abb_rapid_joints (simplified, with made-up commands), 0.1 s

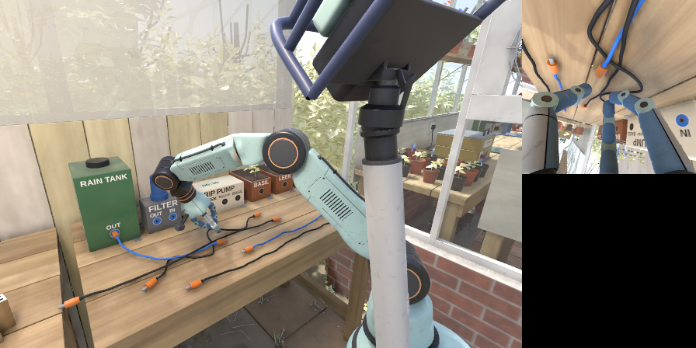R joints -24 30 71 -32 87 47, 512 95 74, -6 -53 -85, 96 -26 9, 19, tips 0 -36 147, 8 4 147, -7 4 147. Torso joints 134. Base. Camera -129 603 527, 61 -72 -32, -76 -65 1
MoveAbsJ [-23.7,30.0,70.8,-32.0,87.3,47.2], v10, fine, tool0;
g_MoveTo 19.3;
Set_thumb [0.0,-36.1,146.5];
Set_index [7.7,4.0,146.8];
Set_middle [-7.2,3.9,147.0];
Set_torso [134.3];
Set_base [0.0,0.0,0.0];

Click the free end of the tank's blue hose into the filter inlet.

MoveAbsJ [-23.4,32.0,72.4,-32.9,86.9,45.5], v200, fine, tool0;
Set_index [7.2,4.0,146.5];
Set_middle [-6.9,4.1,146.9];
Set_base [0.0,-0.1,0.0];
